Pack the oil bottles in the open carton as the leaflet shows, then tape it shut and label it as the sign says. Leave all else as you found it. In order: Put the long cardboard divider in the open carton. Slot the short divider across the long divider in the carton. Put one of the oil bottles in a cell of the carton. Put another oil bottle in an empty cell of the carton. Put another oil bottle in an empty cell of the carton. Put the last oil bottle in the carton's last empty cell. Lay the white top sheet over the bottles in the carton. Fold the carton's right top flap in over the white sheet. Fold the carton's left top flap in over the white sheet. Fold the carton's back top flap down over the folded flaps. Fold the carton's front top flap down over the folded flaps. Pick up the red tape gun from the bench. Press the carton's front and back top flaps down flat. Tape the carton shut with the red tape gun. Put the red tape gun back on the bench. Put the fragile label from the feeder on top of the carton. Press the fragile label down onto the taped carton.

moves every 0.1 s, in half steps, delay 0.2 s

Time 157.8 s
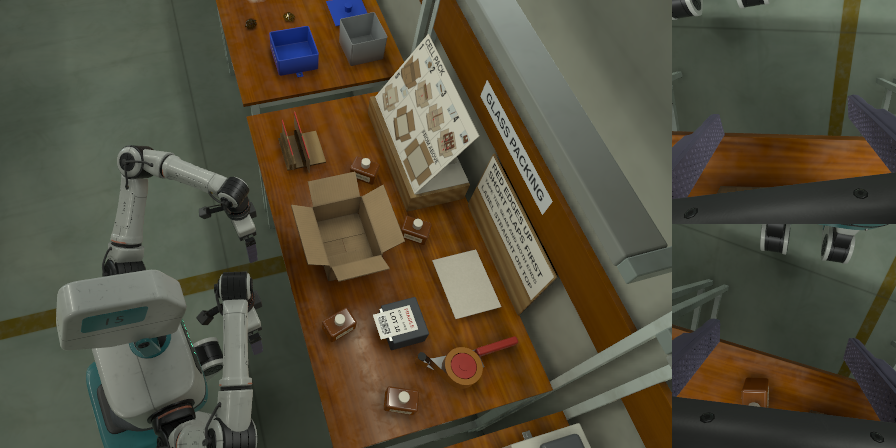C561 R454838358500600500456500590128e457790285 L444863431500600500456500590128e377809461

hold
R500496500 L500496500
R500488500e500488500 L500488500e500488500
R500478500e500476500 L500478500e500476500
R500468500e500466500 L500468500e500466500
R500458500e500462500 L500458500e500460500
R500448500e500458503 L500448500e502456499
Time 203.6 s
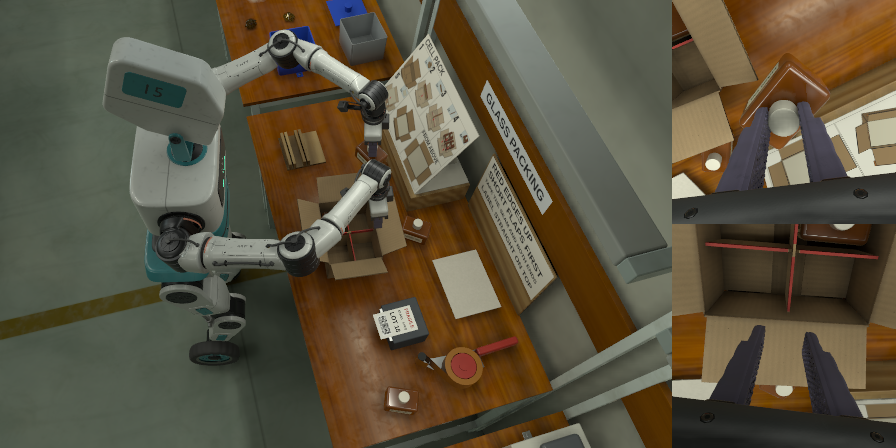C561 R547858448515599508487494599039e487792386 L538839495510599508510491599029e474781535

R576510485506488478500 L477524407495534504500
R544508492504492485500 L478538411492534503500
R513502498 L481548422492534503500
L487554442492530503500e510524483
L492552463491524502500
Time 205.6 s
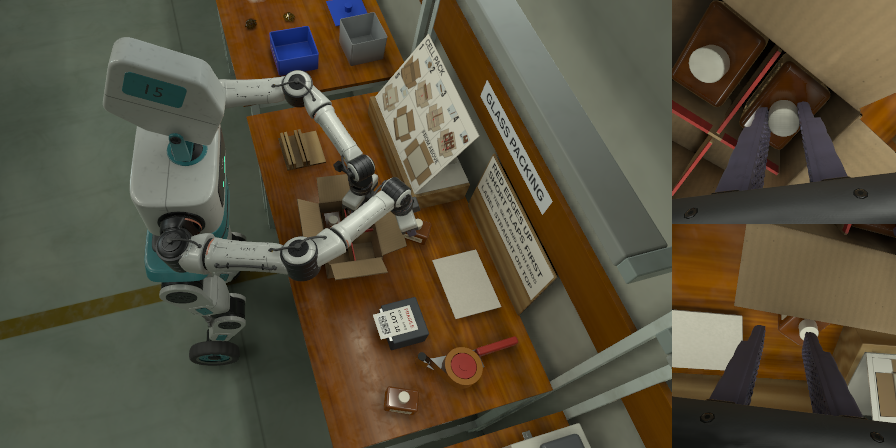C561 R566859443530594514475493597039e488796386 L531884462507600496555500583029e482804524

hold
hold
R513514520499500496517 L497460502
R526530541501498492500 L495420506499500498500
R527544552500494487500 L493406520495496494500
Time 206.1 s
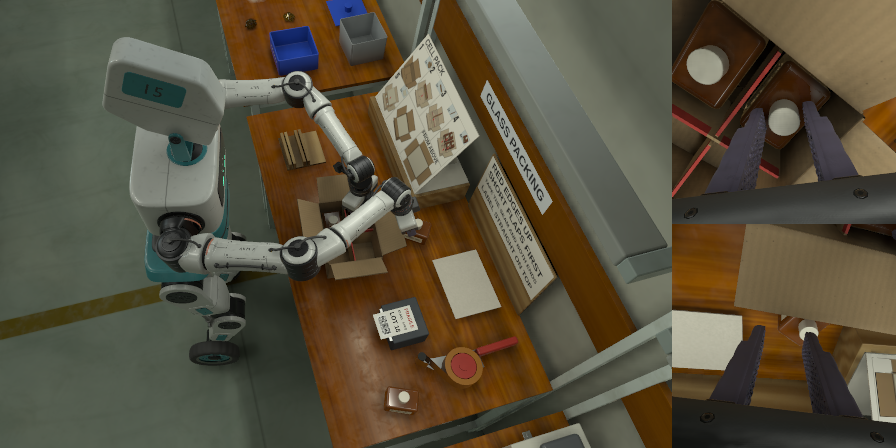C561 R567860444531594514475494597039e488797388 L531881462506600496555499583039e481802524

R525552549499494486500 L492414536493492490500e480444560
R519552541496494485500e504520532 L492432562494490492500
R514546532495494486500 L491454587495490496500
R507526520497496492500 L495470599497492502500
R502508506 L498484600500494507500
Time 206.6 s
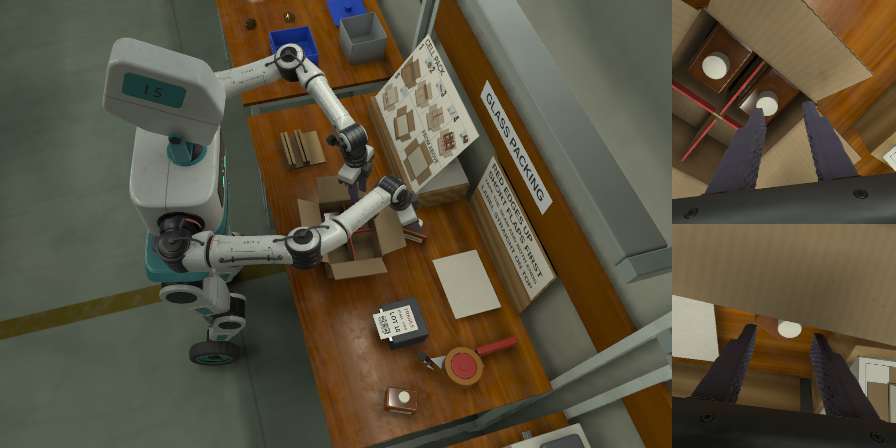C561 R573873456541590514469499595056e489803398 L529860476514599492549500587039e475790542

L491506587504496515500
L482524569505498516500
L487522540503500510500
L494508512
hold
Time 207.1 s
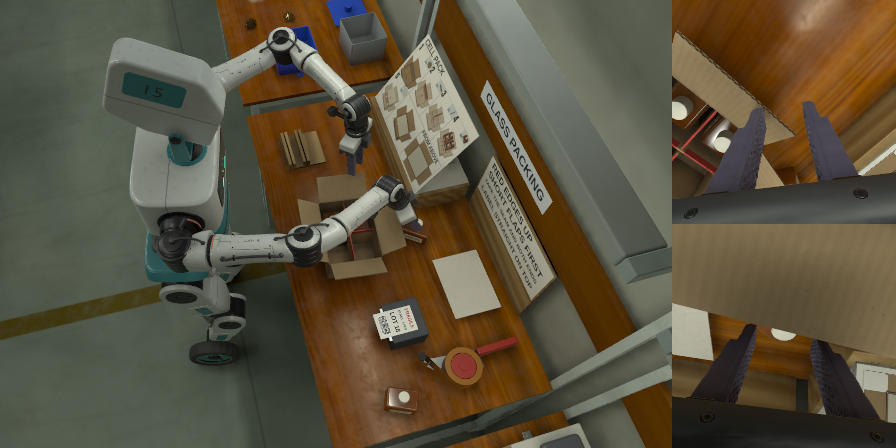C561 R574874457542590514469500595056e490804398 L526862497504600493546504589039e470793555

R500500500
hold
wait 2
R500502500 L500500500
hold
hold
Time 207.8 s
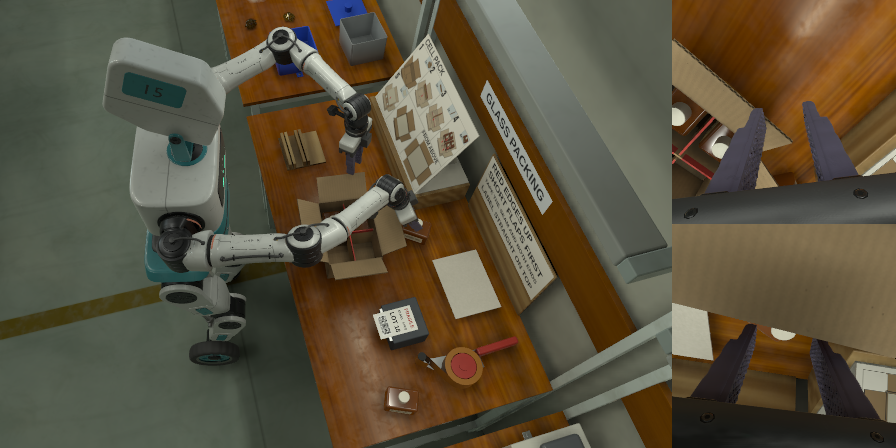C561 R574874457542590514469500595056e490804398 L526862497504600494546504589039e470793555

hold
R511522504
R522544509
R523550510
R520542507
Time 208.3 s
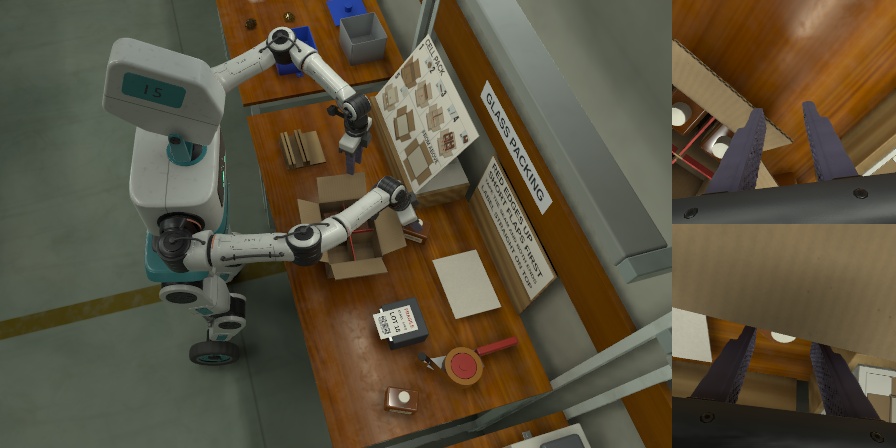C561 R576879458542590514469499595056e490808402 L526862497504600494546504589039e470793555

R512526503
hold
hold
R502498499499500498460
R502500499499500498460
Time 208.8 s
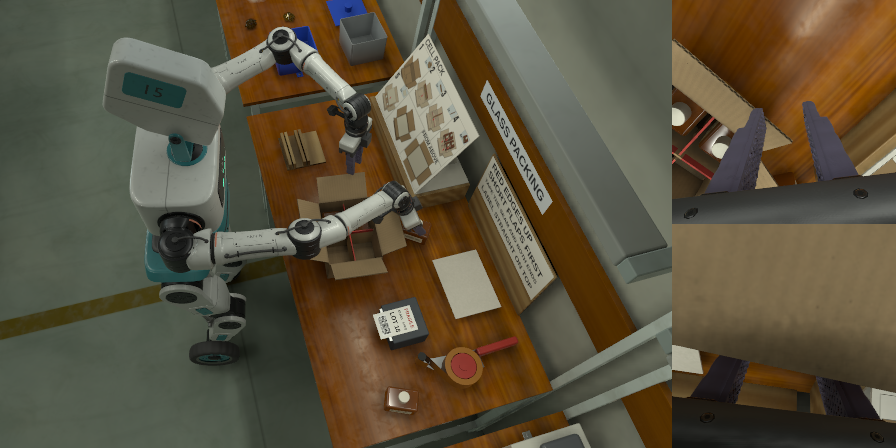C561 R579885459542590514469500595056e489813408 L526862497504600494546504589039e470793555

R500500500500500500460
R500500500500500500460
R500500500500500500469
hold
hold
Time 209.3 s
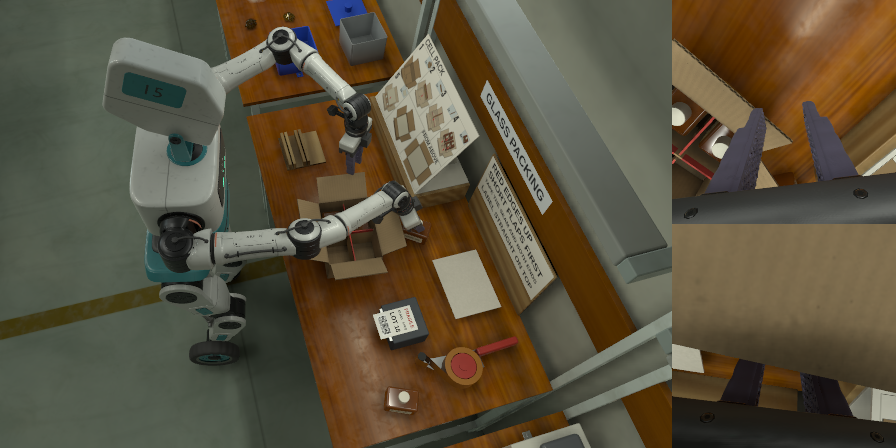C561 R579885459542590514469500595029e489813408 L526862497504600494546504589039e470793555

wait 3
R504462499500502497500
R509424498500506493500
R512396493500514487500
R509392488500522483500
R504392479500526483500
R495396474501526484500 L500500500
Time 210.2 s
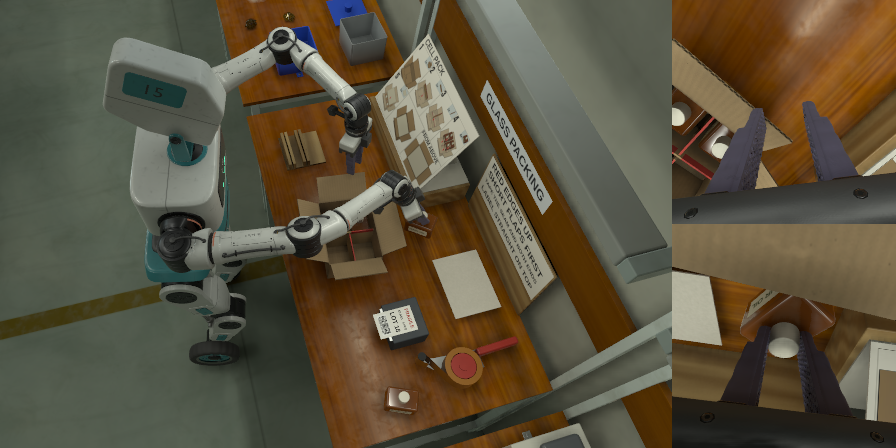C561 R581863457553585507481503598029e489801404 L526862497504600494546504589039e470793555

R483402465503528488500
R469408466504532489500
R451418475507534492500
R434430485506534495500
R420454490507534500500
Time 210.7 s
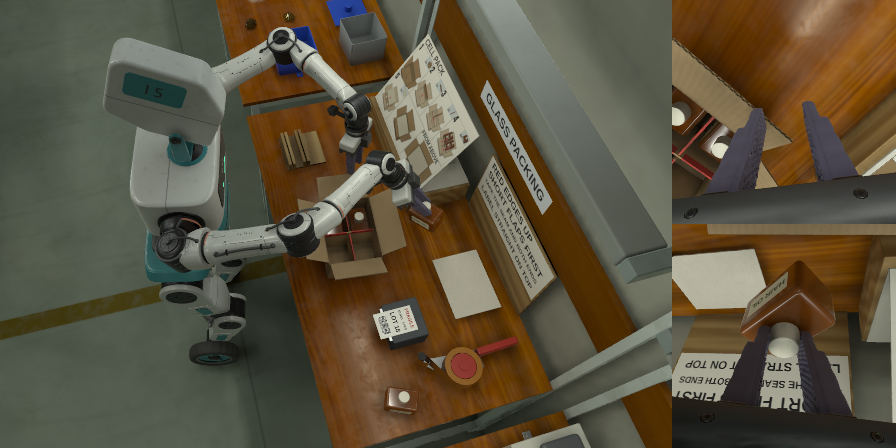C561 R572839449561579493511500599029e485783396 L526862497504600494546504589039e470793555

R413482488507534502500e480456490
R416506481508534507500e484468489
R421522475507534510500
R429534469506532511500
R435540467504532512500
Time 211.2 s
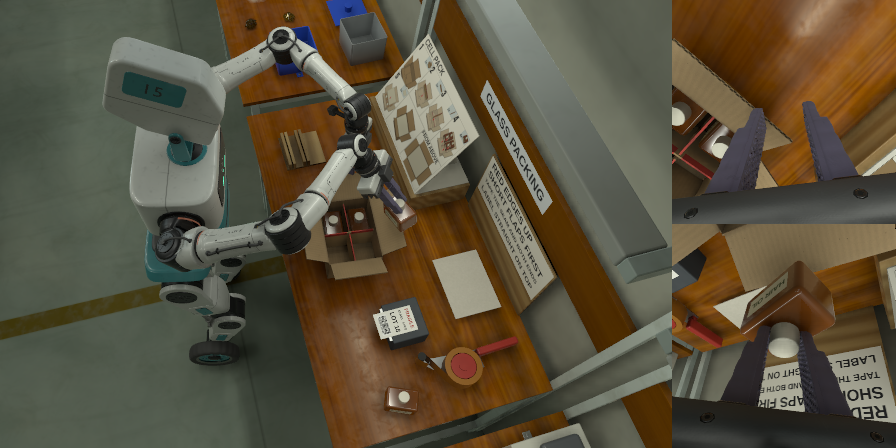C561 R550838444553582480542495591029e480773392 L526862497504600494546504589039e470793555

R440546468505534514500
R445548471504532515500
R459548479502528513500
R473544488501524512500
R485528494500514507500
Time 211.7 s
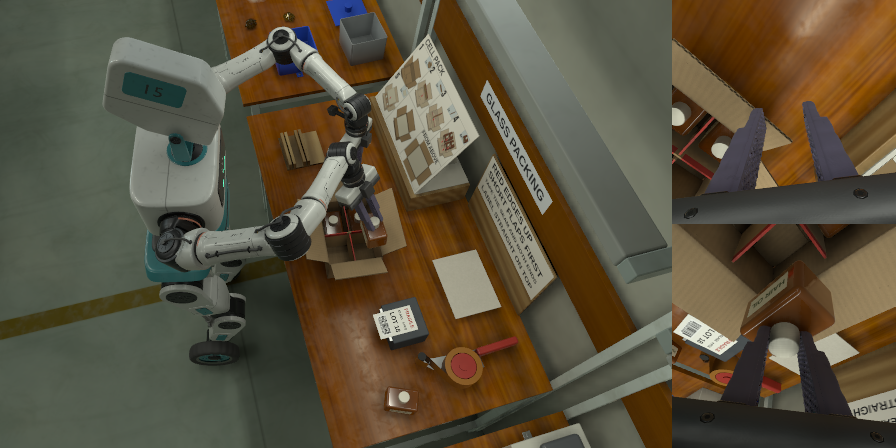C561 R537849437537588471565498576029e481776390 L526862497504600494546504589039e470793555

hold
hold
hold
hold
hold
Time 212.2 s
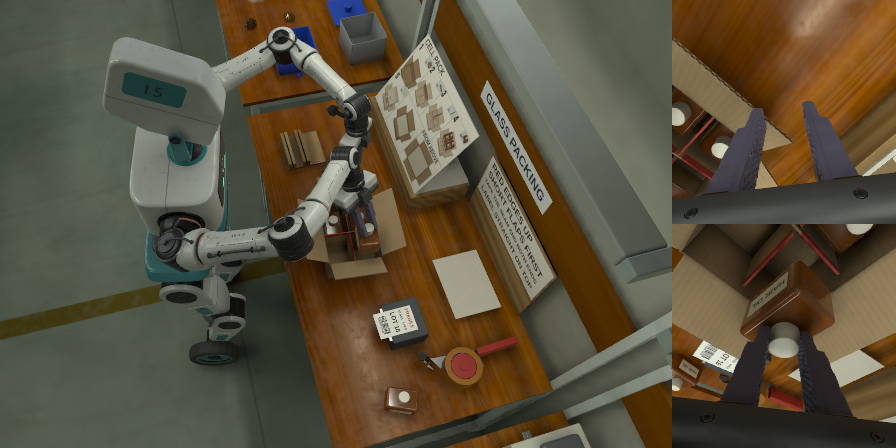C561 R536853436532589469570500572029e482778390 L526862497504600494546504589039e470793555

hold
R500496500
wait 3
R500532500501496502500
R500568500502492503500
R500584500
R500580503
R497576502e512532513
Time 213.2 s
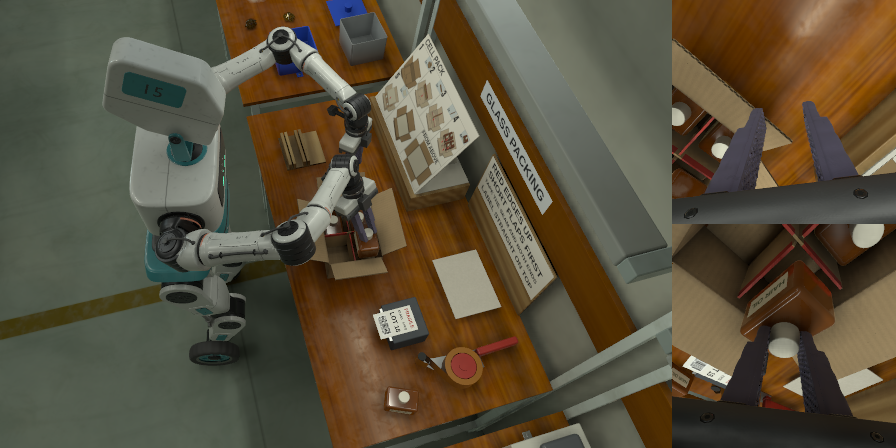C561 R536865435532590471567500574029e485783390 L526862497504600494546504589039e470793555

R498568501e511530514
R500552500e509526508
R500538500500500500510e506522505
R498518501e502508503
hold
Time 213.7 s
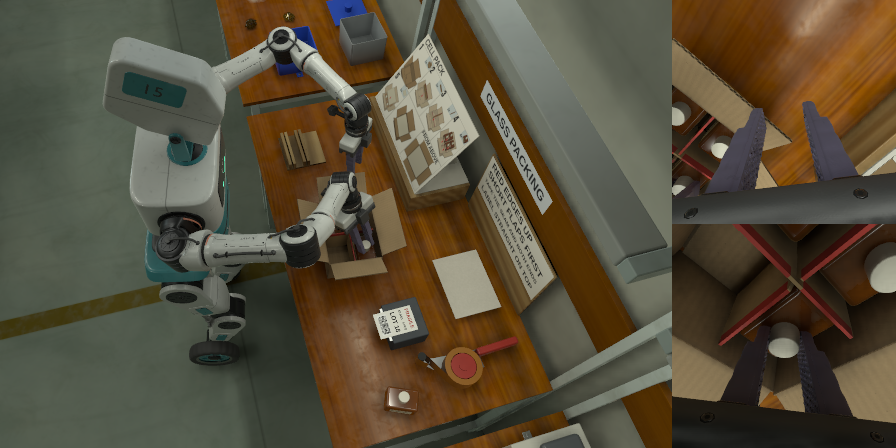C561 R536883436532590471567500574029e487792392 L526862497504600494546504589039e470792555

hold
hold
hold
R487464512
R476426521501500502517
R476414511503504500500
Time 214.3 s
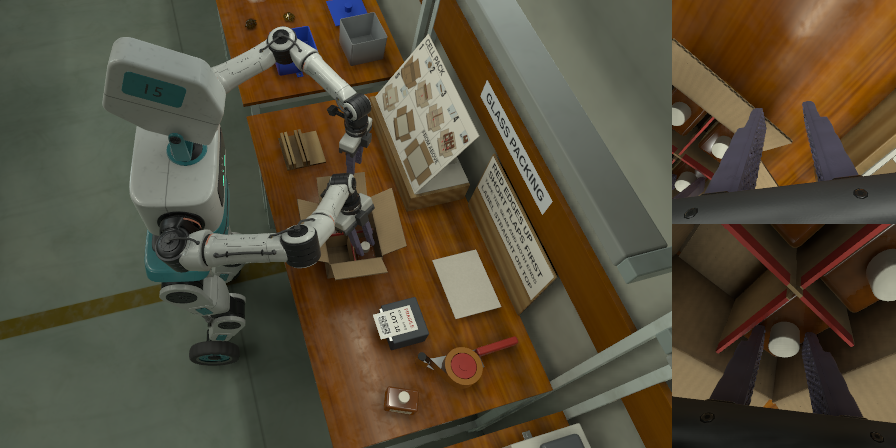C561 R535880437532590471567500574039e487790393 L526862497504600494546504589039e470793555

R483422488504510502500
R499436453507514502500
R514446419507516502500
R522460403507516502500
R524470399507516502500
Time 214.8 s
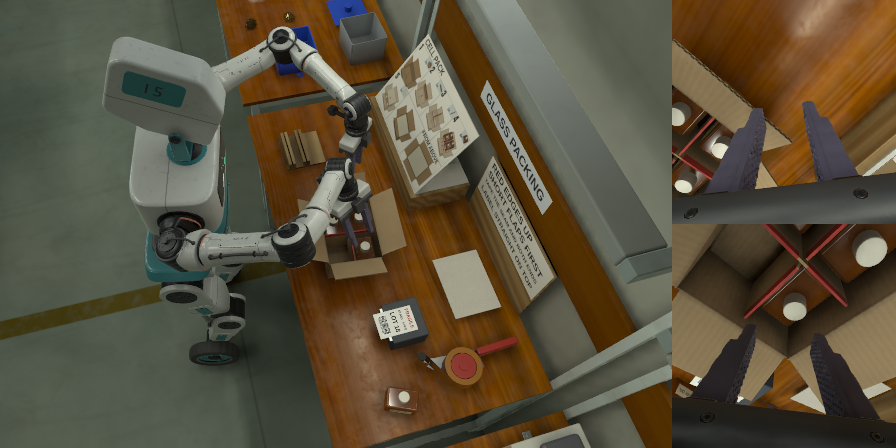C561 R532862431529592472573498569056e482780381 L526862497504600494546504589039e470793555

R524482396504514502500e473496435
R526490395504514502500
R526498395502514503500
R526504395501512502500
R523514395501510502500
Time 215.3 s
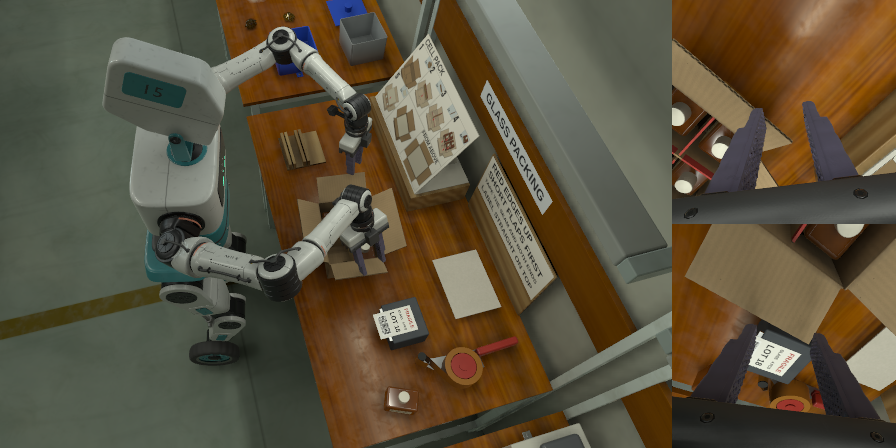C561 R539855403523594474582496558056e475781362 L526862497504600494546504589039e470793555

R521520396501510502500
R521524396500510500500
R523528397498508501500
R523526397498506501500e487516477
R525526398497506500500
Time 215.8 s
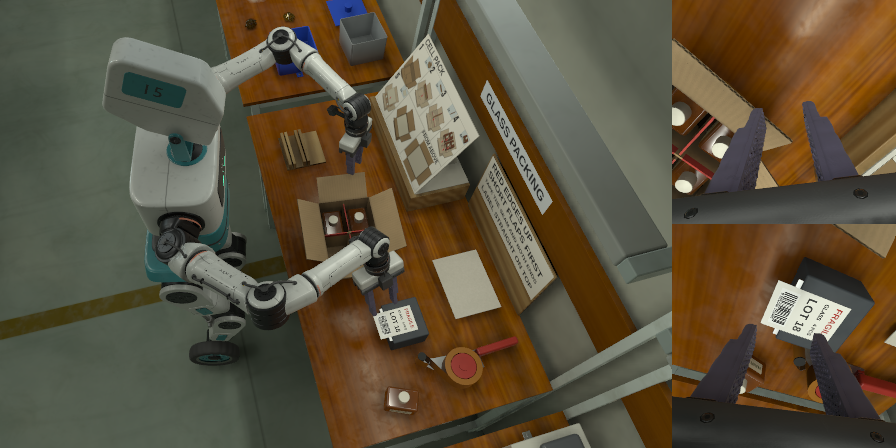C561 R546861371518595473587497549056e470788350 L526862497504600494546504589039e470793555

R525522398497506500500
R524522396496504501500
R526522395496504501500
R527524399
R526530412497502500500
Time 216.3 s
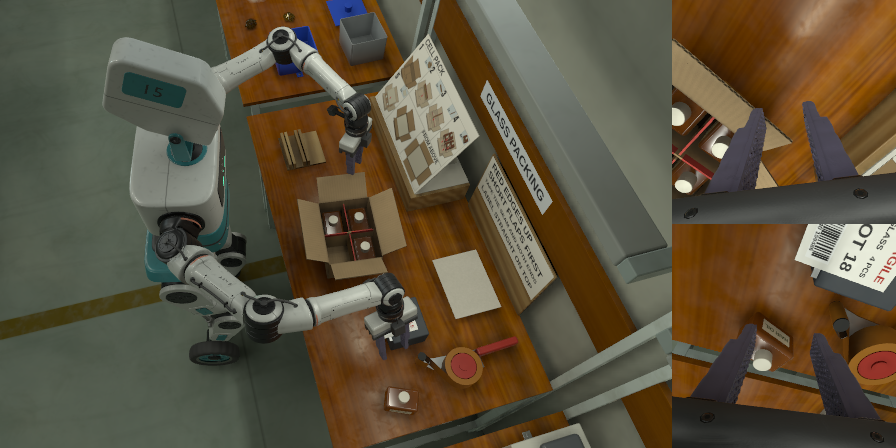C561 R552867345516594471589499545056e469794347 L526862497504600494546504589039e470793555

R522534430494500499500
R515522464
R506508491499500498500
hold
hold
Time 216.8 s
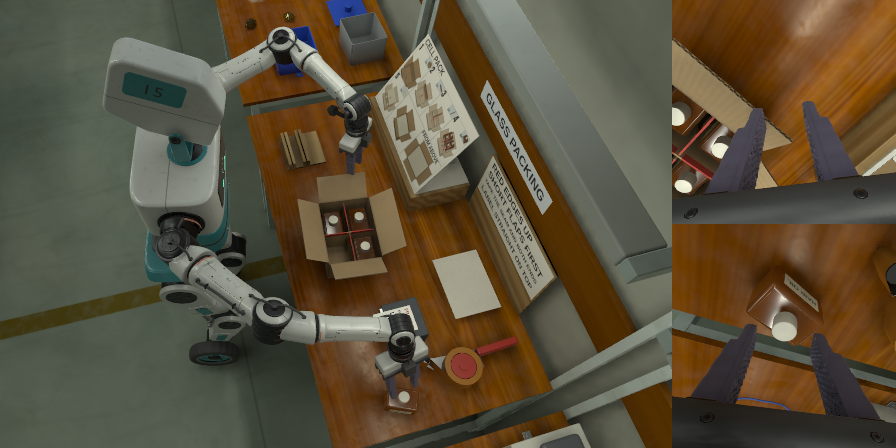C561 R557874327515594468590500544056e472800349 L526862497504600494546504589039e470793555

hold
hold
R505522494
R508544484
R508554481
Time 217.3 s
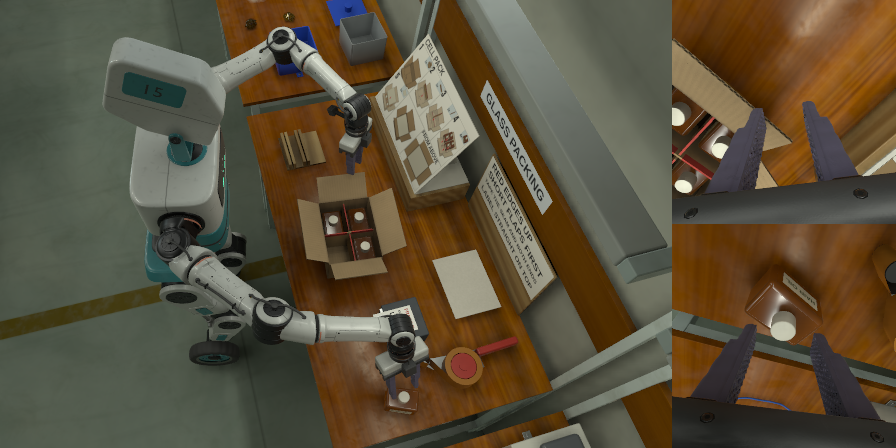C561 R558876326516594468590500544056e473801350 L526862497504600494546504589039e470793555

R508546484
R504526492
hold
hold
R500500500500500500460
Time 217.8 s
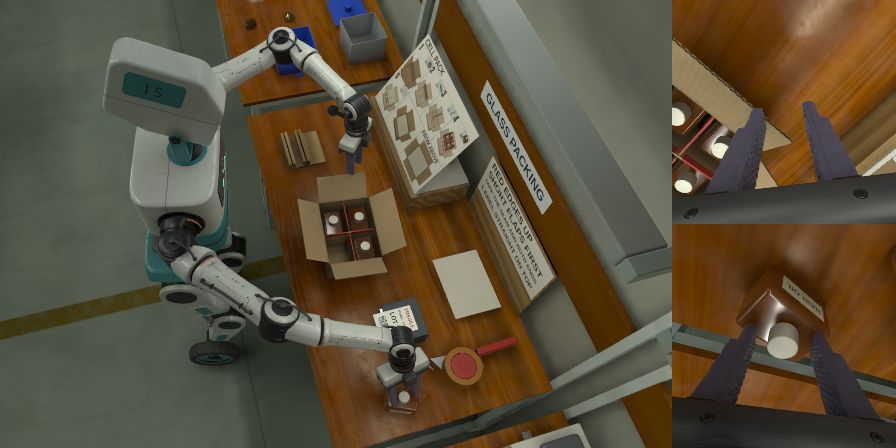C561 R559885323516594468590500544056e475807352 L526862497504600494546504589039e470793555

R500500500500500500460
R500500500500500500460
R500500500500500500460
R500500500500500500467
R500500500
hold
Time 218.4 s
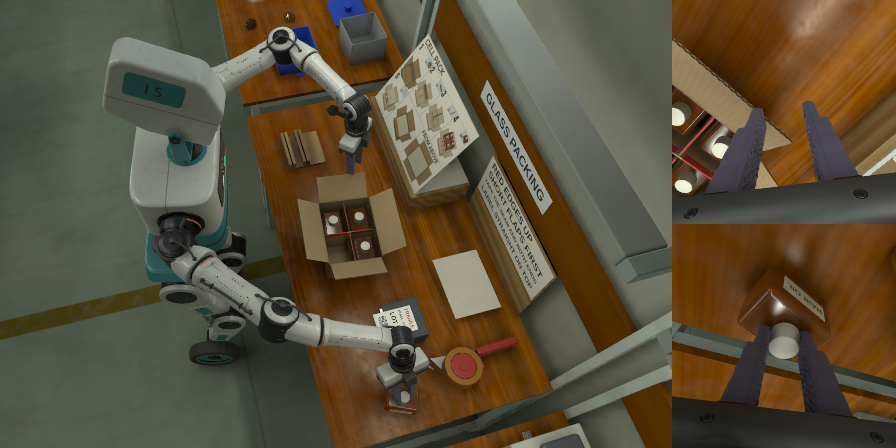C561 R559885323516594468590500544029e475807352 L526862497504600494546504589039e470793555

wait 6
R501458502502504499500
R498418507503508498500
R492396526506514495500
R483398548509520496500e485440494
R475410567509524496500
R469428581508526497500
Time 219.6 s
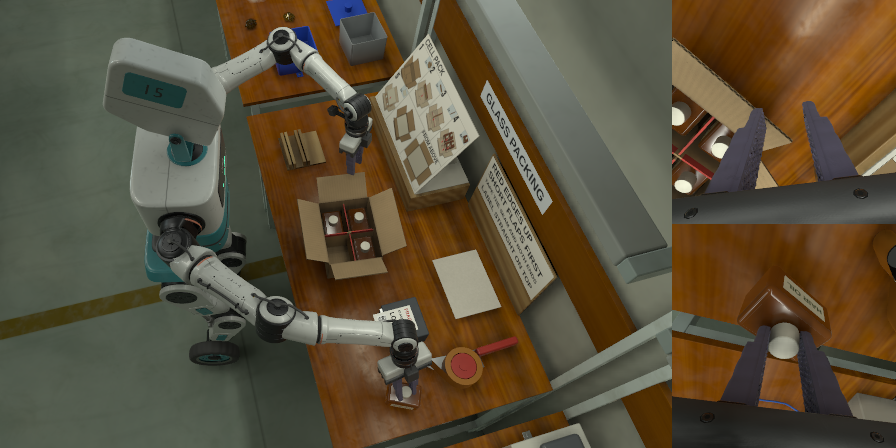C561 R558869327515594471593497536029e472797350 L526862497504600494546504589039e470793555

R466442591509528498500
R465448597509528498500
R463454601507528500500
R463458603507528500500
R465460602506530501500
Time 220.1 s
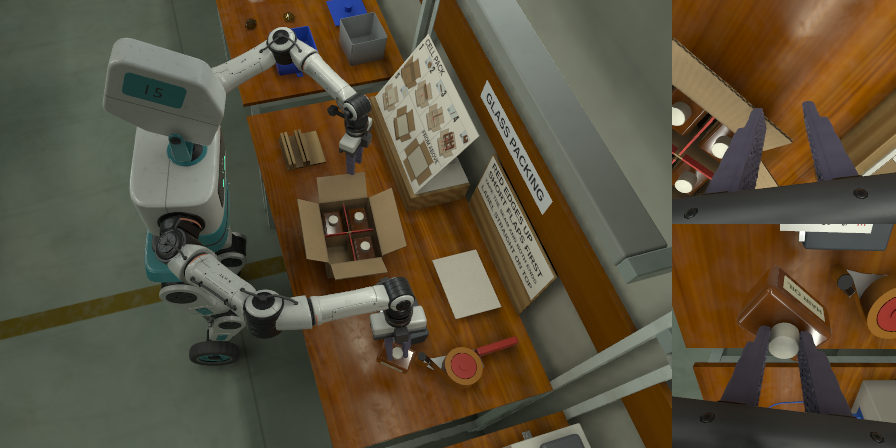C561 R548851353509596475599492508029e469786350 L526862497504600494546504589039e470793555

R465462602507530502500e514468535
R463466603505530504500
R463468603502532503500
R461474605501532504500
R460478606501532504500
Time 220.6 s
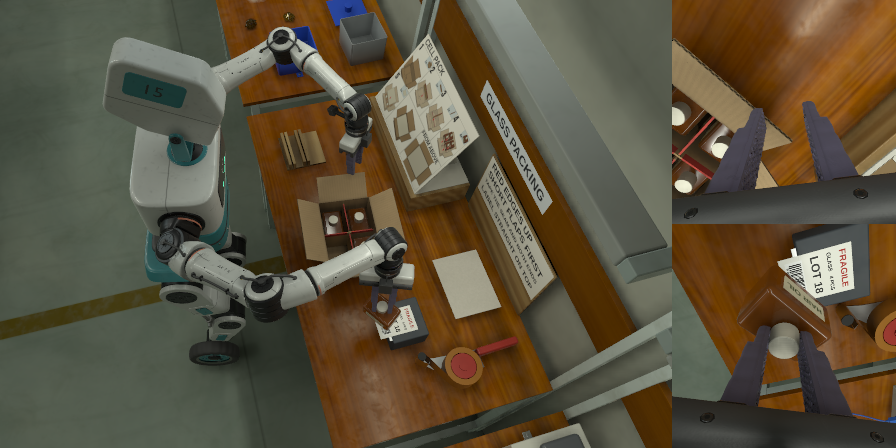C561 R539842378501597478598494482029e472778359 L526862497504600494546504589039e470793555

R459488604499532506500
R457496603496532505500e519484561
R455506602496532505500e518488564
R453516601495532506500e520498563
R452528596494532509500e521508564
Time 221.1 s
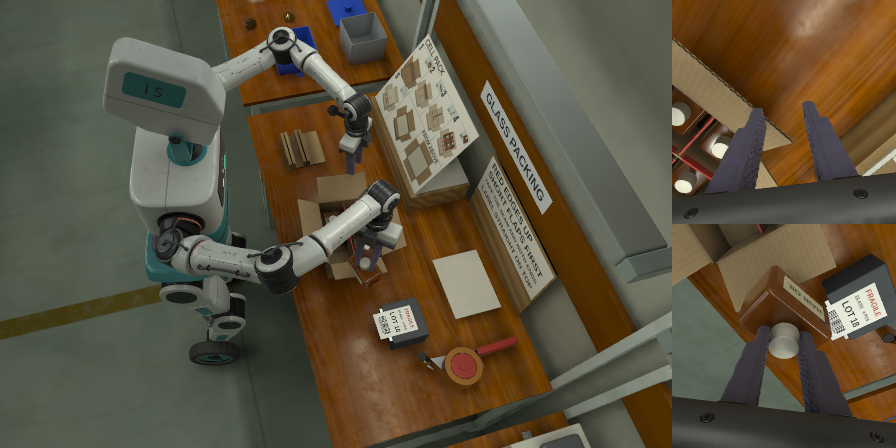C561 R527839407490597477588498453029e477774375 L526862497504600494546504589039e470793555

R455540589493532508500e521514564
R463552571492528506500e520522553
R473556548493524508500e519528541
R487536522496514505500
R496512508
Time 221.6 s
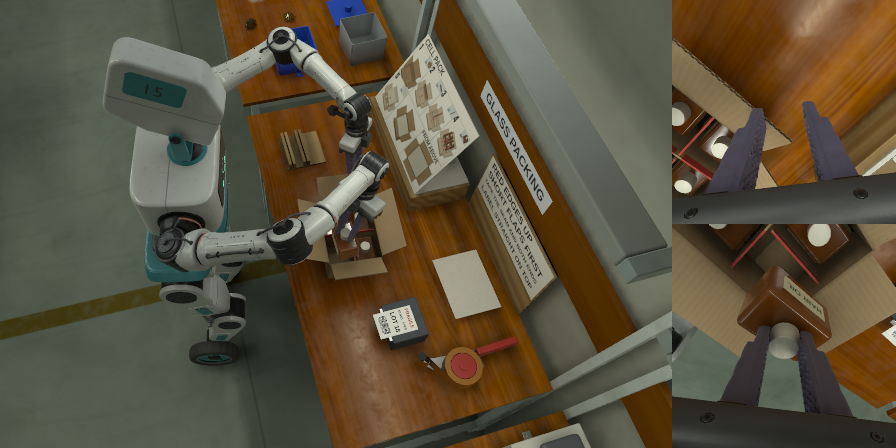C561 R515850431476594475572500430029e483779391 L526862497504600494546504589039e470792555

hold
hold
R500530500
R500566500501500502500
R499582498
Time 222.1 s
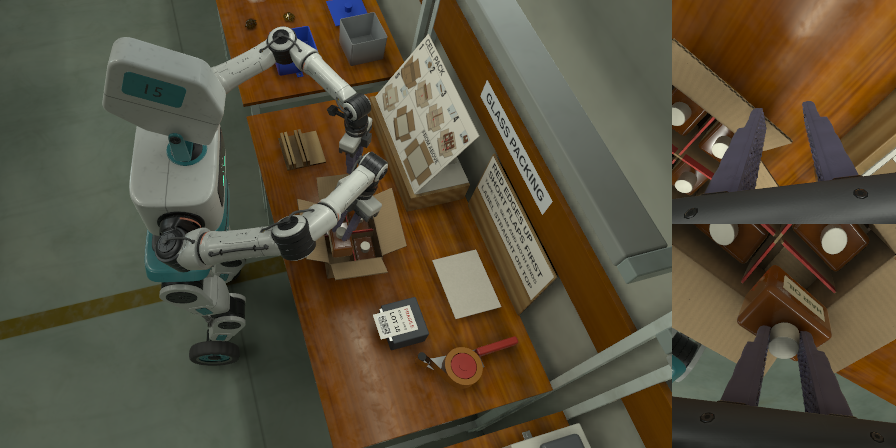C561 R514856433474594476569500427029e484781392 L526862497504600494546504589039e470792555

R500580500
R498576501
R500570500500500500500
R500554500
R500536500500500500510
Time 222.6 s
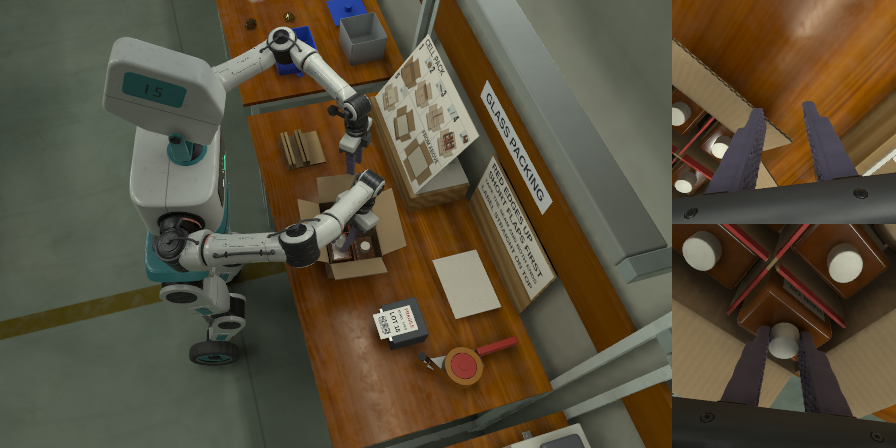C561 R514879432473593476569501427029e488793392 L526862497504600494546504589039e470793555

R500518500
hold
hold
hold
hold
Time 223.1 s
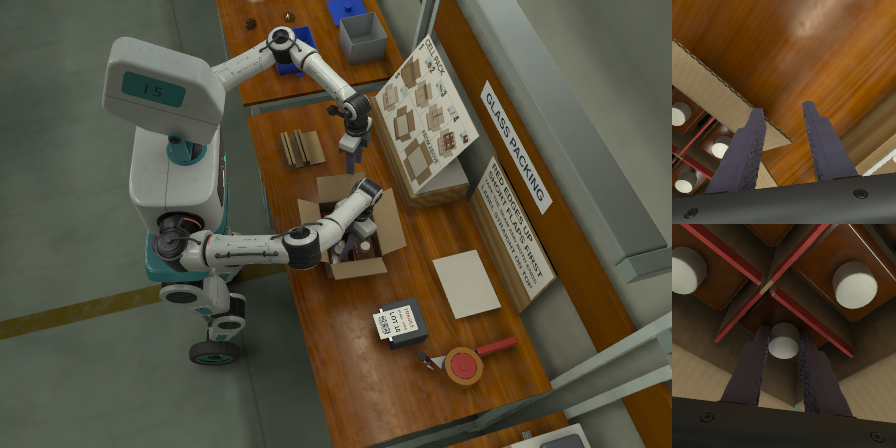C561 R514884432473593476569501427039e488796393 L526862497504600494546504589039e470792555

hold
hold
R510462510
R524422519502498499540e493464523
R541408514503492490540
R556416501501484482540
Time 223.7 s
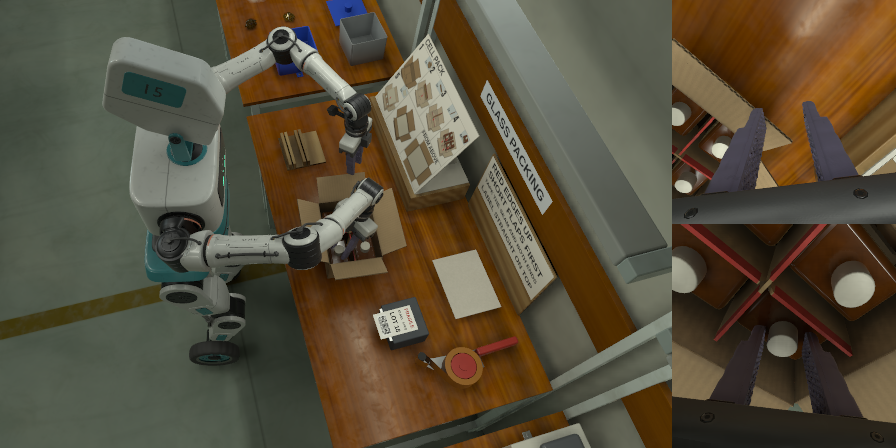C561 R516878434473593476569501427039e488792395 L526862497504600494546504589039e470793555

R576434478502478476540
R590456460502474473540
R597472449502472473540
R597482446502472473529
R596486448502474473500
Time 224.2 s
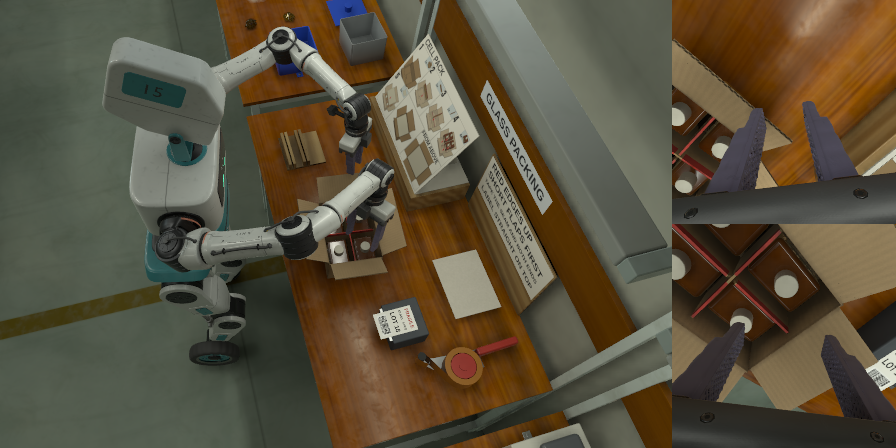C561 R535860429497597476580488441098e485784392 L526862497504600494546504589039e470793555

R594488452502474473500
R593492457502474473500
R592500463501474472500e497506472
R589510468501474472500e498512471
R584520472501472472500e501520469
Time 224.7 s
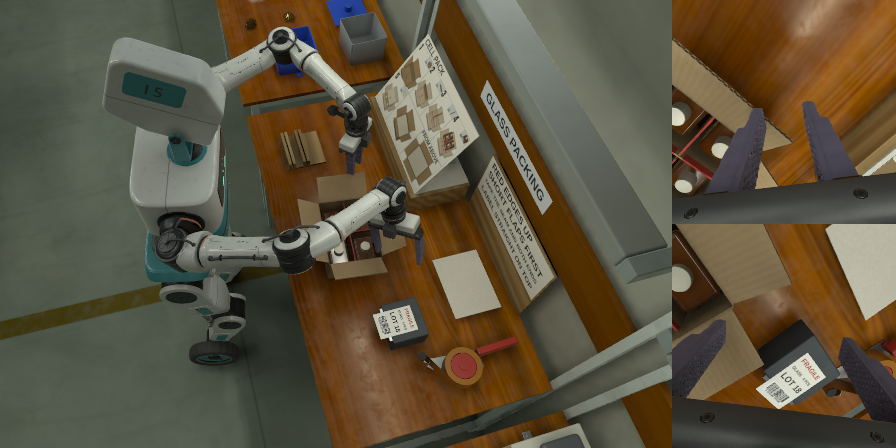C561 R562857416526595481587468462117e484785383 L526862497504600494546504589039e470793555

R575534476501472472500
R567542479501474472500
R561548484501476472500
R553550487501474472500
R548550491501474472500e500550467
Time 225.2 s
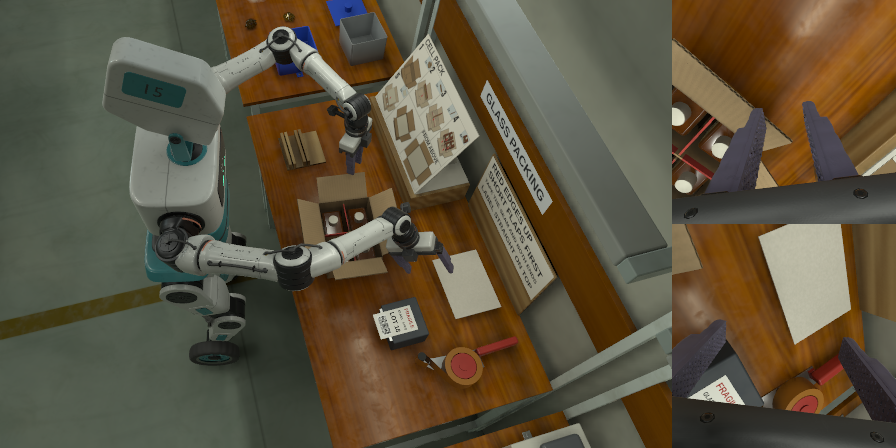C561 R583864408554584492582446484117e484792375 L526862497504600494546504589039e470793555

R544548492500476470500e499556468
R541546494500476470500e497548477
R536544498500476470500e500552483
R532540499499480473500e498558484
R524536502500482477500e497558490 Le500500500
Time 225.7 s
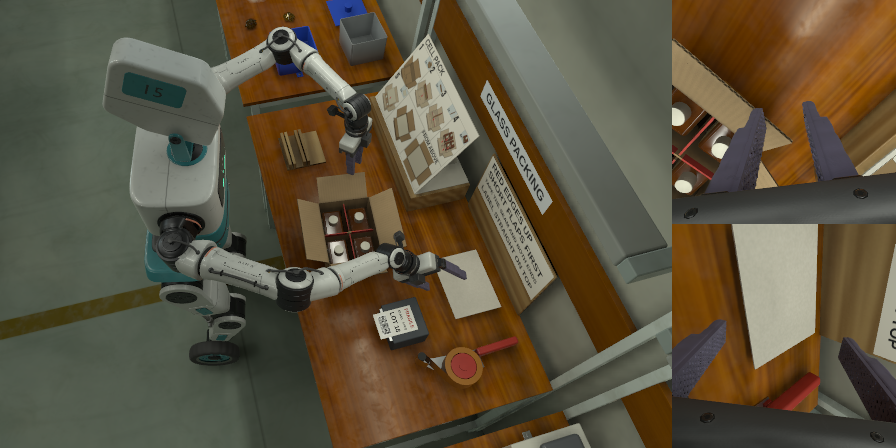C561 R596877406575566506566425503117e484806368 L526862497504600494546504589039e470793555

R514520502499488486500e498538494
Re498512497
R500498500
hold
R500502500
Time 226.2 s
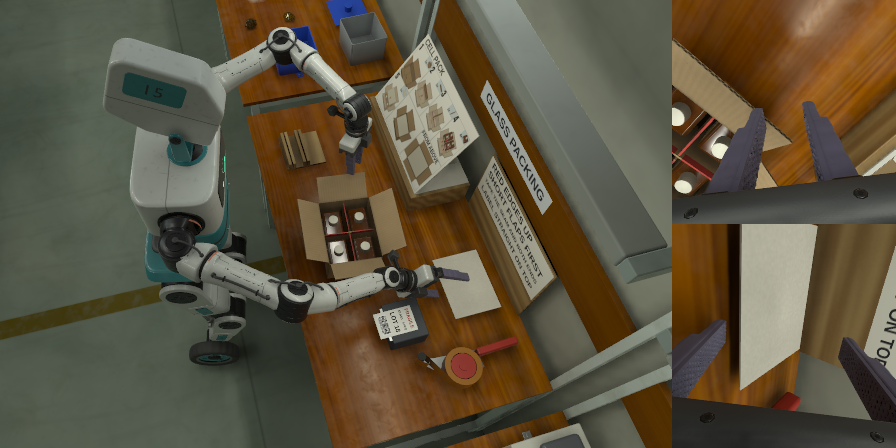C561 R600883406582555515554417510117e483814366 L526862497504600494546504589039e470793555

hold
hold
hold
R500502500
hold
hold
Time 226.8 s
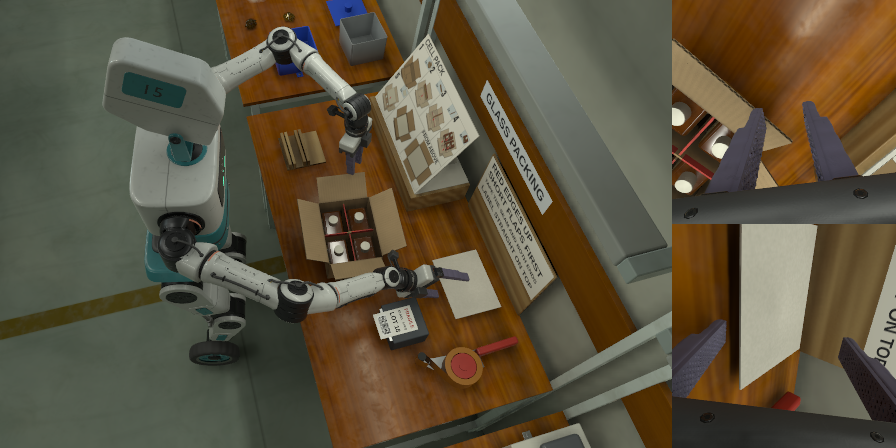C561 R600884406582555515554417510117e483814367 L526862497504600494546504589039e470793555

hold
R517516502
R532530506
R533524507
R529508505
R535504506e513510558
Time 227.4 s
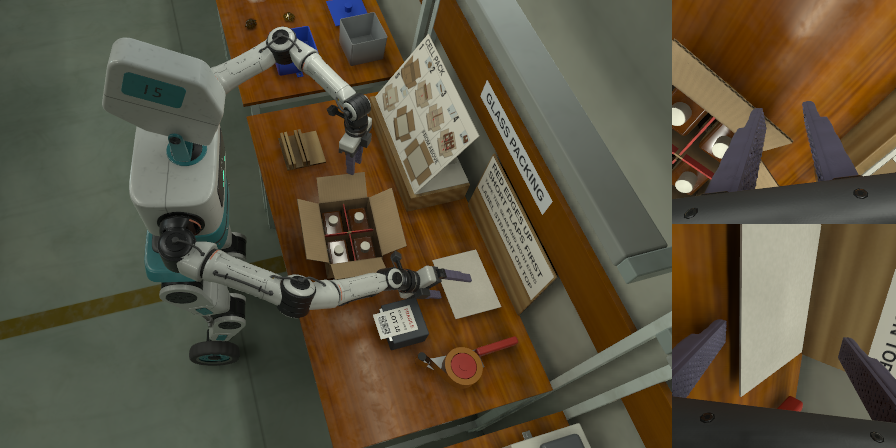C561 R605887407582556515555417510117e486816374 L526862497504600494546504589039e470793555

R526488505e507502532 L503502500
R517470502e500492503
R506466498e500490490
R498484497
R500498497
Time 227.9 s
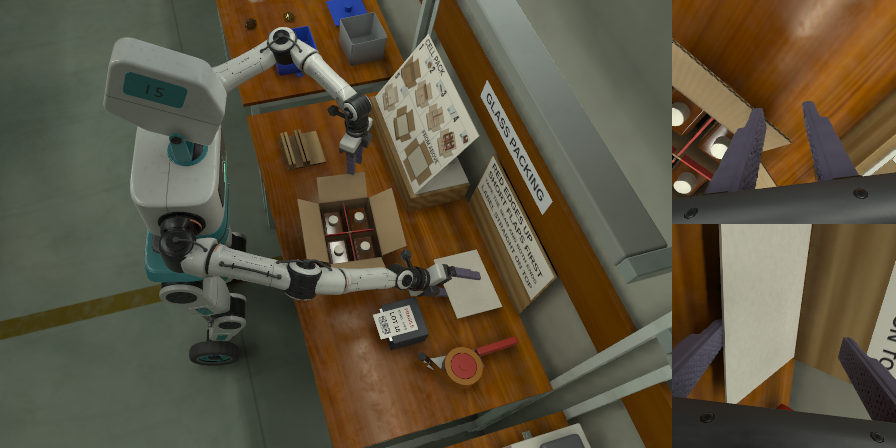C561 R610883408582555515554417510117e488815380 L526862497504600494546504589039e470793555

R502500499502500499460
R500500503502500499460
R500500500500500500460
R500500500500500500460
R500500500500500500460
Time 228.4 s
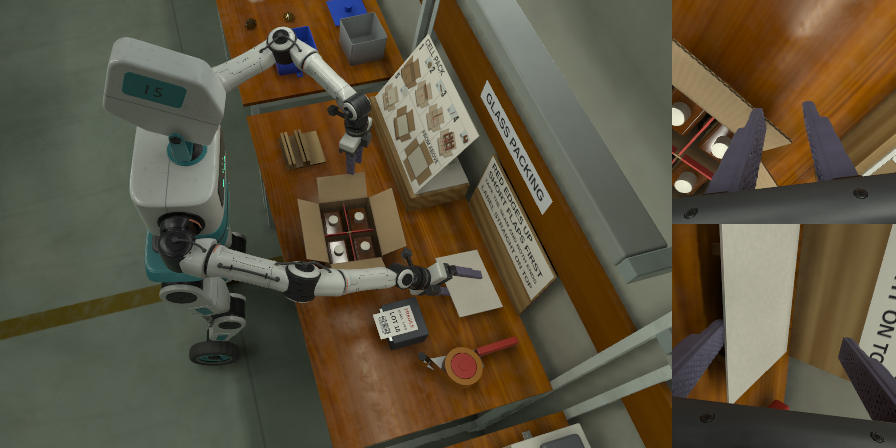C561 R610882408582555515554416510098e488815380 L526862497504600494546504589039e470793555

R500500500500500500460
R500500500500500500460
R500500500500500500472
hold
hold
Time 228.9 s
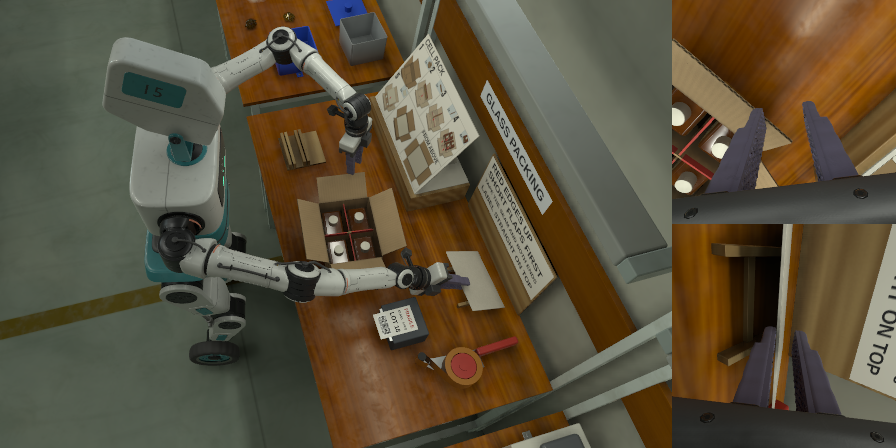C561 R610882408582555515554416510003e488815380 L526862497504600494546504589039e470793555

hold
hold
R486464498e492472466
R473424498e483454435
R463398501500504500500e477446430
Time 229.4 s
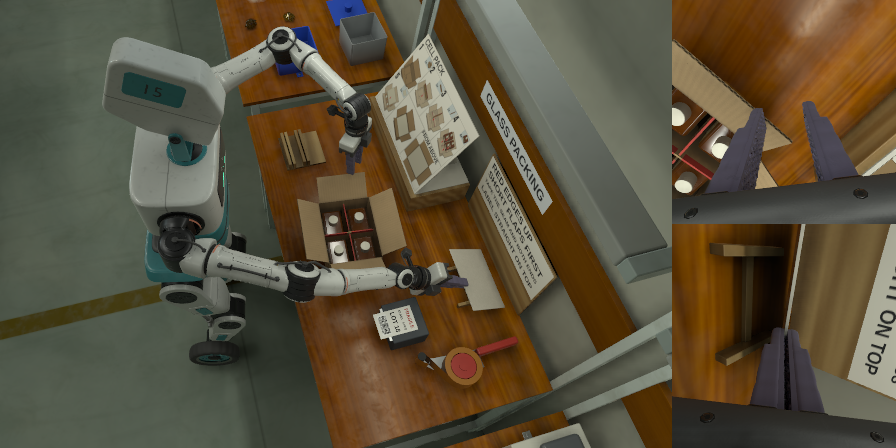C561 R609882408582554515554416510002e487813377 L526862497504600494546504589039e470793555

R453400508502506499500e474444439
R443412523502508499500
R429428539502508499500
R420440543502508499500
R414448545500508500500
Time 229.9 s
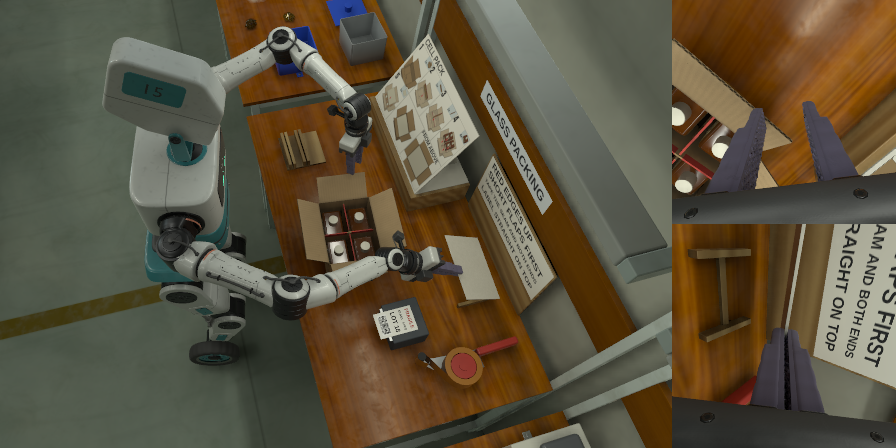C561 R596857411583554511554416507002e480799361 L526862497504600494546504589039e470793555

R412454546500506500500e486462491
R411458548498506501500e488462497
R407460543498506504500e489466498
R405460540e488462501
R401462535498504504500e488462501
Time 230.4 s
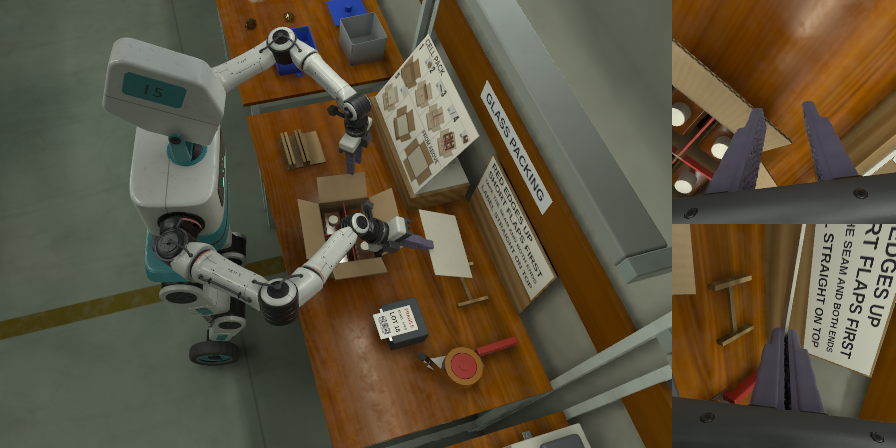C561 R570842424584554505554416503002e476790358 L526862497504600494546504589039e470793555

R400466533498504507500e490464507
R399474532496502508500e491464512
R395482530496500508500e491466512
R392496529496498508500e495470516
R392508529496498511500
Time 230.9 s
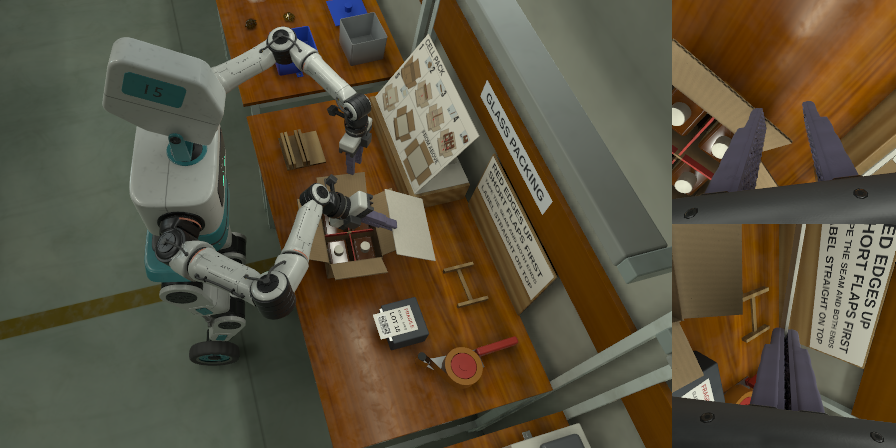C561 R542834433582558502558418504002e473780359 L526862497504600494546504589039e470793555

R393522531494496512500
R401536532494494512500
R428548527496496511500
R457552523496496511500
R481534512
